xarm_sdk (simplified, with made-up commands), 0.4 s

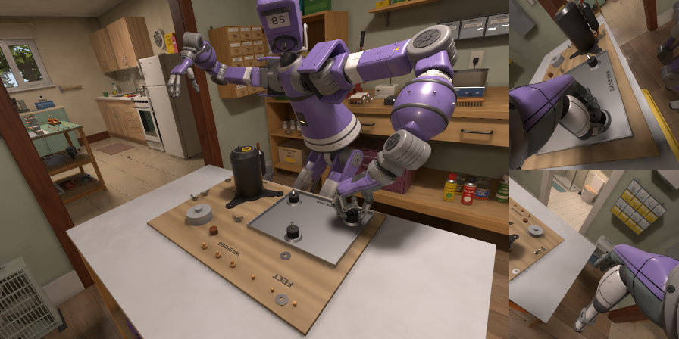R 458 -238 353, 0 0 -100, 91 42 0, 96, tips 15 -12 123, 21 106 124, 4 106 125, -13 107 122. L 262 495 35, 0 0 -100, -57 82 0, 23, tips 15 -29 124, 24 -67 125, 6 -66 125, -10 -43 55. Base. Camera 725 910 454, -39 -83 -40, -88 47 -13
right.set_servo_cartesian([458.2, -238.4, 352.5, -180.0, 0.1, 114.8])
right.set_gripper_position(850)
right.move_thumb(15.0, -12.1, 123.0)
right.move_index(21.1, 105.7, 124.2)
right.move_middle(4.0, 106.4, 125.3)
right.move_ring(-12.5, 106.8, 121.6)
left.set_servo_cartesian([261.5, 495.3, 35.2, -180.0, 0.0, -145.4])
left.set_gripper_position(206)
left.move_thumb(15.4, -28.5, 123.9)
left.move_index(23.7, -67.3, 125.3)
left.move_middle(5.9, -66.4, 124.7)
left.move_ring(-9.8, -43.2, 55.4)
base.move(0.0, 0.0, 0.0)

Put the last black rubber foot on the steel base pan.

right.set_servo_cartesian([458.1, -238.5, 352.4, -180.1, 0.1, 114.8])
right.move_thumb(14.9, -12.0, 123.1)
right.move_index(21.1, 105.6, 124.3)
right.move_middle(3.9, 106.3, 125.3)
right.move_ring(-12.6, 106.7, 121.6)
left.set_servo_cartesian([261.4, 495.3, 35.4, -180.0, 0.0, -145.4])
left.set_gripper_position(249)
left.move_thumb(15.2, -25.3, 124.1)
left.move_index(23.9, -70.1, 125.1)
left.move_middle(6.0, -69.1, 124.7)
left.move_ring(-9.8, -43.3, 55.4)
